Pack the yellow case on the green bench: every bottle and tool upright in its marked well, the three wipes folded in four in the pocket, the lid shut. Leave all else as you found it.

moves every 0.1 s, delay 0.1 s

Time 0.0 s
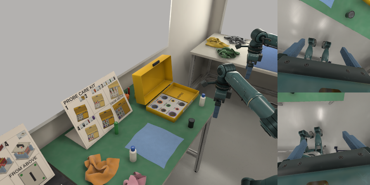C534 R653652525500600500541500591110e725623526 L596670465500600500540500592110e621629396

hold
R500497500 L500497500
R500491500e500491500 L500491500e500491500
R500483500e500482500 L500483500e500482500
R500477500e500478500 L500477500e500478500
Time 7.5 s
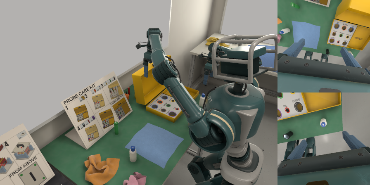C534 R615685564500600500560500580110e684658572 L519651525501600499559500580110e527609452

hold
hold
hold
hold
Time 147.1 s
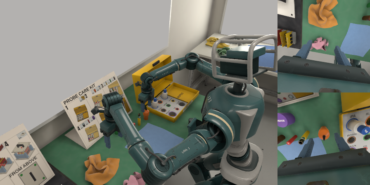C534 R513717528501600500560500580064e581647555 L475680422500600500559500581070e515650364

R501502500
R501505500
R501508499500500501497
R501510499
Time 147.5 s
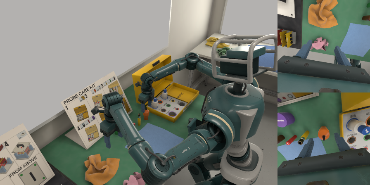C534 R514719528500600500560500580061e581648556 L475680422500600500559500581070e515650364

R501512499500500500497
R500513500
R500513500
R500511500
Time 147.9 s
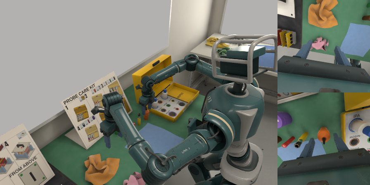C534 R514724528500600500560500580058e581651556 L475680422500600500559500581070e515650364

R500508500500500500497
R499505500
R500504500
R500502500
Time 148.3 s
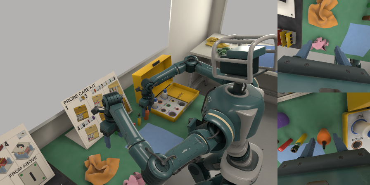C534 R514727528500600500560500580055e581652556 L475680422500600500559500581070e515650364

hold
hold
hold
R500500500500500500497
hold
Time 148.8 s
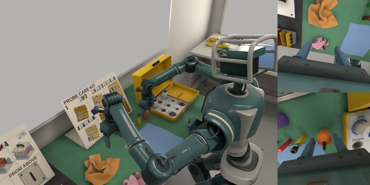C534 R514728528500600500560500580052e581652556 L475680422500600500559500581070e515650364

R500500500500500500497
hold
R500500500500500500497
hold
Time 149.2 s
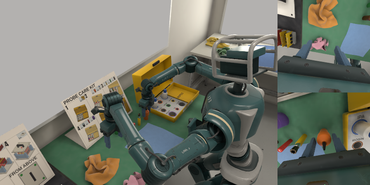C534 R514728528500600500560500580046e581652556 L475680422500600500559500581070e515650364

R500500500500500500497
hold
R500500500500500500497
hold
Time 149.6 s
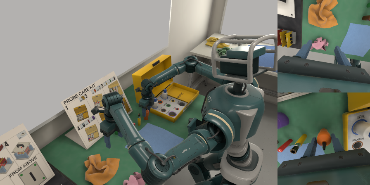C534 R514728528500600500560500580040e581652556 L475680422500600500559500581070e515650364

R500500500500500500497
hold
R500500500500500500497
hold
R500500500500500500497
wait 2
R500497500
R500494500
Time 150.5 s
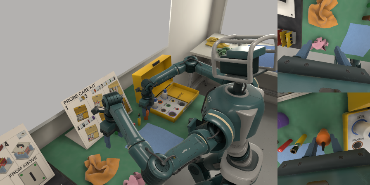C534 R514728528500600500560500580038e581652556 L475680422500600500559500581070e515650364

R500488500e502490500
R501483500
R500477500
R500473500
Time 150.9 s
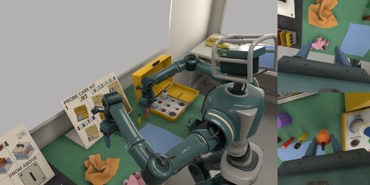C534 R514722528500600500559500580038e581648556 L475680422500600500559500581070e515650364

R500470500
R501469500
R502470501
R503470505
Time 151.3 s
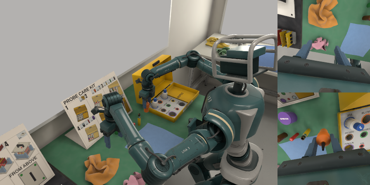C534 R514708528500600500559500580038e583641556 L475680422500600500559500581070e515650364

R509476513
R516482521
R520491528
R522498531e526496521
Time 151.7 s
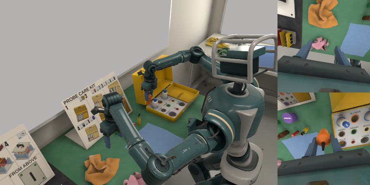C534 R519698535500600500559500580039e591637562 L475680422500600500559500581070e515650364

R523501532e528497521
R523500532e527500520
R523501533e528501519
R523502533
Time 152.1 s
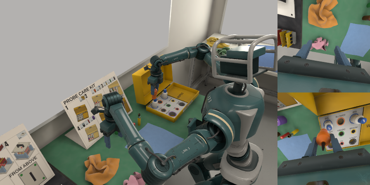C534 R529699549499600500559500580038e603637571 L475680422500600500559500581070e515650364

R523504532
R521507529
R514512519
R506517509
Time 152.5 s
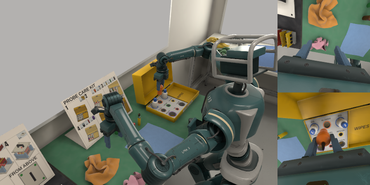C534 R539701563499600500560500580039e613640577 L475680422500600500559500580070e515650364

R502519504
R500519501499500500500
R500519500
R499518500
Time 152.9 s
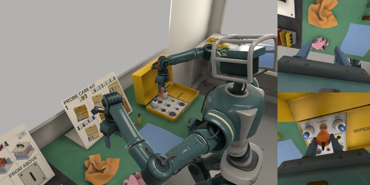C534 R540710564500600500559500580038e613644578 L475680422500600500559500581070e515650364

R500516500
R500512500
R500508500e498499499
R500505500e499498499
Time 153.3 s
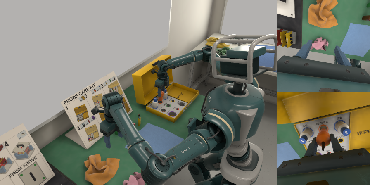C534 R540716564500600500560500580038e612646578 L475680422500600500559500581070e515650364

hold
hold
R500500500
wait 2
R500501500
R499502500
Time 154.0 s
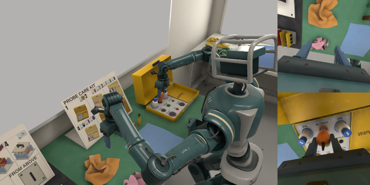C534 R540717564500600500560500580038e612646578 L475680422500600500559500581070e515650364

R499504501
R498506501
R499505501
R499503501
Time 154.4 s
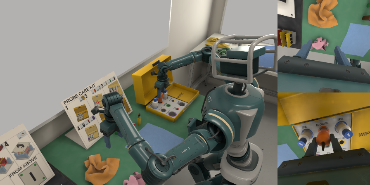C534 R539719564500600500559500580038e611647578 L475680422500600500559500581070e515650364

hold
R500500500500500500497
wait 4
R500500500
R500501500
R500502500
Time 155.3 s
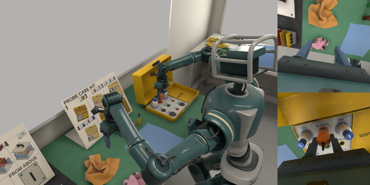C534 R539719564500600500559500580038e611647578 L475680422500600500559500581070e515650364

R500503500
R500504500
R500505500
R500506500
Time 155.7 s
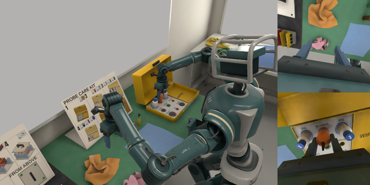C534 R539721564500600500560500580038e611648578 L475680422500600500559500581070e515650364

R500507500
R500507500
R500506500
R500505500
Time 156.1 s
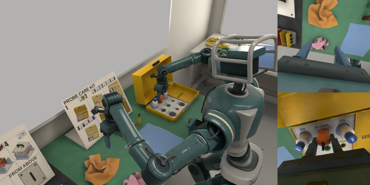C534 R539724564500600500560500580038e611649578 L475680422500600500559500581070e515650364

R500505500
R499505500
R499504500
R500503500
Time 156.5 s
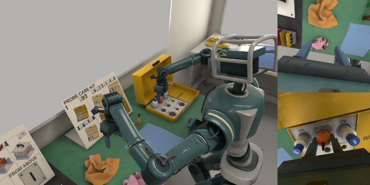C534 R539726564500600500560500580038e610650578 L475680422500600500559500581070e515650364

hold
hold
hold
R500500500500500500510
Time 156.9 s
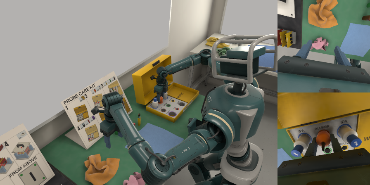C534 R539727564500600500560500580038e610651578 L475680422500600500559500581070e515650364

hold
hold
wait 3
R500498500
R500495500
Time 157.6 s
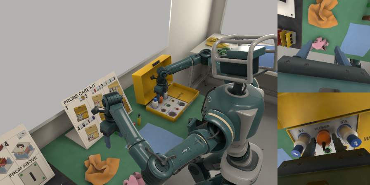C534 R539727564500600500560500580048e610650578 L475680422500600500559500581070e515650364

R500491500
R500487500
R500481500
R501477500
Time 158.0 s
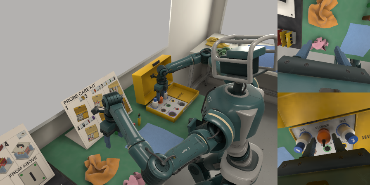C534 R539722564500600500560500580048e611648578 L475680422500600500559500581070e515650364

R501475499
R500475499
R499475499
R497476496
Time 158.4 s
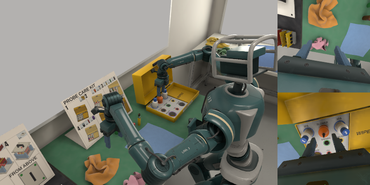C534 R539711564500600500559500580048e612643578 L475680422500600500559500581070e515650364

R491480487e490487492
R485486478501500500497
R480493473
R478498470
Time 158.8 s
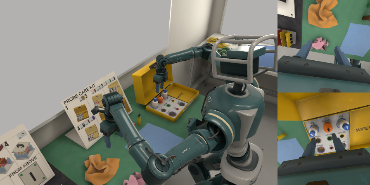C534 R534703557500600500559500580045e606639573 L475680421500600500559500581070e515650364

R478500468
R478499468
R477499468
R477500468500501500497
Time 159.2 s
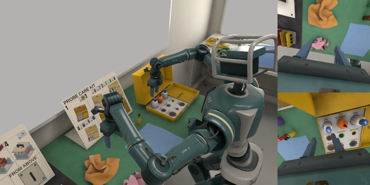C534 R524703543500600500559500580045e594639565 L475680422500600500559500581070e515650364

R478500469e475498476
R478499469
R477499468
R478500468
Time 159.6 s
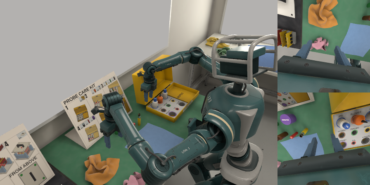C534 R514702529500600500560500580042e582640554 L475680422500600500559500581070e515650364

R478502469
R479505471500499501497
R484512478
R490518487
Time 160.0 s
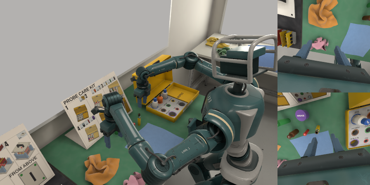C534 R505704516500600500559500580039e574643542 L475680421500600500559500581070e515650364

R496522495
R499521499
R500518500
R500514500
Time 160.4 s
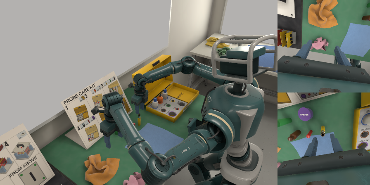C534 R503713514500600500560500580039e572648541 L475680422500600500559500580070e515650364

R500510500
R500506500
hold
hold
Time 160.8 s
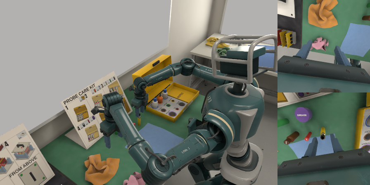C534 R503717514500600500560500580039e572650541 L475680422500600500559500581070e515650364

hold
R500501500
R499503500
R499506499
R500508499
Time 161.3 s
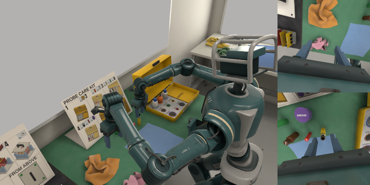C534 R503718514500600500560500580039e572650541 L475680422500600500559500581070e515650364

R500510499
R499513499500500500496
R499514499
R500513499
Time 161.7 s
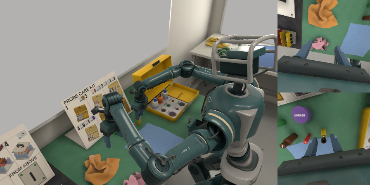C534 R503724513500600500560500580035e571653541 L475680422500600500559500581070e515650364

R500511500
R500509500500500500497
R500506500
R500504500
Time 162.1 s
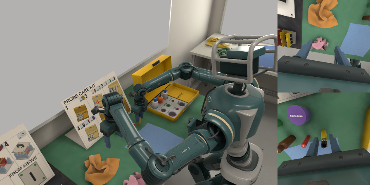C534 R503728513500600500560500580032e571656540 L475680422500600500559500581070e515650364

hold
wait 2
R500500500500500500497
hold
R500500500500500500497
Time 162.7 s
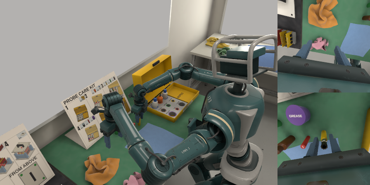C534 R503728513500600500560500580029e571656540 L475680422500600500559500581070e515650364

R500500500500500500497
R500500500500500500497
R500500500500500500497
R500500500500500500497
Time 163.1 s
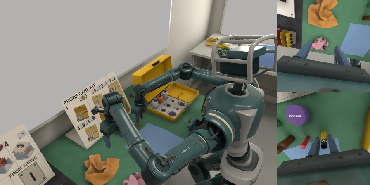C534 R503728513500600500560500580023e571656540 L475680422500600500559500581070e515650364

R500500500500500500497
R500500500500500500497
R500500500500500500497
R500500500500500500497
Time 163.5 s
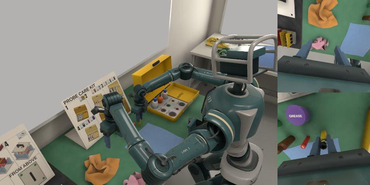C534 R503728513500600500560500580017e571656540 L475680422500600500559500581070e515650364

R500500500500500500497
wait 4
R500497500
R500494500
R500489500
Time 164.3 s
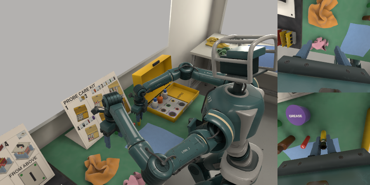C534 R503727513500600500560500580017e571655540 L475680422500600500559500581070e515650364

R500484500
R500478500
R501473500e502482500
R501471500
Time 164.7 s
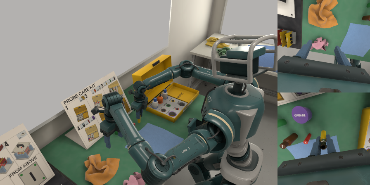C534 R503719513500600500560500580017e571650541 L475680422500600500559500581070e515650364

R501471500500501500500
R506472503
R513475507
R523483512
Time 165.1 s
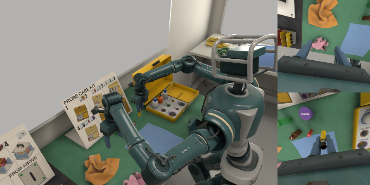C534 R504707514500600500560500580017e575642543 L475680421500600500559500581070e515650364

R531491516
R535497518
R535500518
R535501519
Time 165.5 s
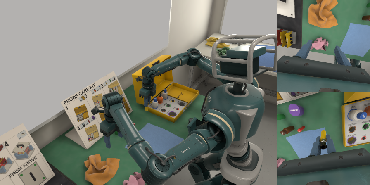C534 R518703521499600500560500580017e586638557 L475680422500600500559500581070e515650364

R534501520
R532501523e529495523
R530501525e530496521
R528501527e530499520
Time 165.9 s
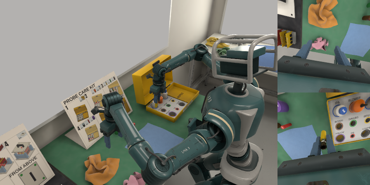C534 R532703530499600500560500580017e599636568 L475680422500600500559500581070e515651364

R526501529499500499500e530501519
R525500530
R524500530500500499500
R524501530
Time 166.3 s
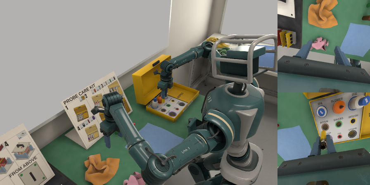C534 R544703543499600500560501580017e613637576 L475680422500600500559500580070e515650364

R524501531
R524501532
R523501531
R522503529e530504507
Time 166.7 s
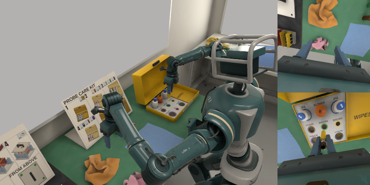C534 R555704557500600500560500580017e627640581 L475680422500600500559500581070e515650364

R521506527e527505505
R514511519e518507504
R507516510e507509503
R502519504e501507502
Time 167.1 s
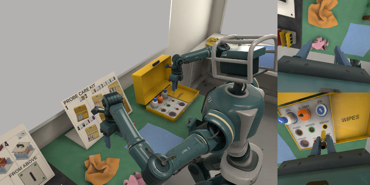C534 R563707567500600500560500580017e636643583 L475680422500600500559500581070e515650364

R501518501e498506501
R500515500e498505501
R500511500e499505501
R500508499e498502500
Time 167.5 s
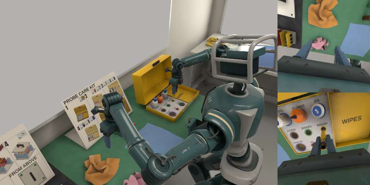C534 R563715567500600500560500580017e635645583 L475680422500600500559500581070e515650364

R500505500
hold
hold
hold
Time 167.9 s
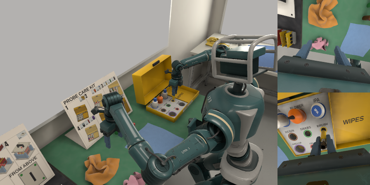C534 R563717567500600500560499580017e635646583 L475680422500600500559500581070e515650364

R499501500
hold
R499503500
R499505501
R499505501
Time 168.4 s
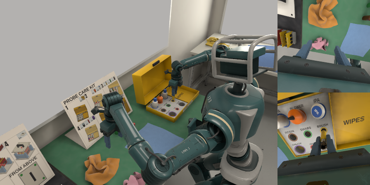C534 R563718568500600500560500580017e634646583 L475680422500600500559500581070e515650364

R500505501
hold
R500502500
hold
